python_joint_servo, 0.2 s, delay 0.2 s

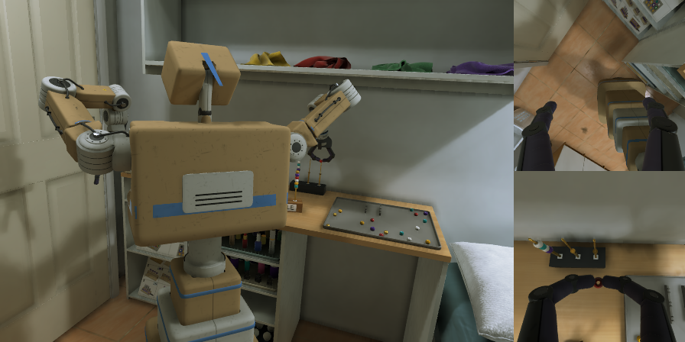R joints -5 127 -10 94 -51 10 -118, 384 -664 172, 34 -34 -88, -71 -71 1, 8, tips 0 -14 130, 0 11 131. L joints 122 25 -105 98 -84 25 -110, 409 216 137, 0 0 -100, 0 -100 0, 126, tips 0 75 146, 0 -74 147. Torso joints 387. Base. Camera -936 276 521, 88 -41 -25, -41 -91 5
right.servo_j([-0.081, 2.212, -0.178, 1.649, -0.892, 0.170, -2.059])
right.gripper.move(0.008)
right.move_thumb(0.000, -0.014, 0.130)
right.move_index(0.000, 0.011, 0.131)
left.servo_j([2.127, 0.445, -1.841, 1.705, -1.465, 0.433, -1.919])
left.gripper.move(0.126)
left.move_thumb(0.000, 0.075, 0.146)
left.move_index(0.000, -0.074, 0.147)
torso.move(0.387)
base.move(0.000, 0.000, 0.000)

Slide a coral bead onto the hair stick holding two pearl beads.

right.servo_j([-0.374, 2.280, -0.010, 1.377, -0.655, 0.430, -2.391])
right.gripper.move(0.000)
right.move_thumb(0.000, -0.009, 0.127)
right.move_index(0.000, 0.003, 0.127)
left.servo_j([2.128, 0.445, -1.840, 1.706, -1.465, 0.433, -1.919])
